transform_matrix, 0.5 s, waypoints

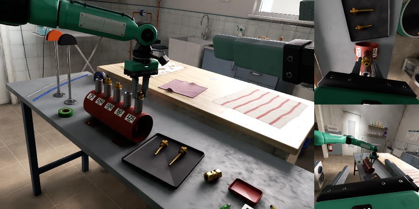R 480 -51 1282, 15 99 -7, 94 -12 33, 110. L 683 461 990, 0 0 -100, -100 -4 0, 29. Camera 247 -172 1291, 58 71 -40, 80 -60 11
right matrix: -0.318 0.936 0.149 0.480 0.116 -0.117 0.986 -0.051 0.941 0.331 -0.072 1.282; gripper: 0.110
left matrix: 0.039 -0.999 0.003 0.683 -0.999 -0.039 -0.002 0.461 0.002 -0.003 -1.000 0.990; gripper: 0.029

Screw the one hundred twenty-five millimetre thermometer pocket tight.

right matrix: -0.317 0.936 0.150 0.480 0.116 -0.119 0.986 -0.051 0.941 0.330 -0.071 1.282
left matrix: -0.300 -0.954 0.001 0.682 -0.954 0.300 -0.002 0.461 0.002 -0.002 -1.000 0.989; gripper: 0.039
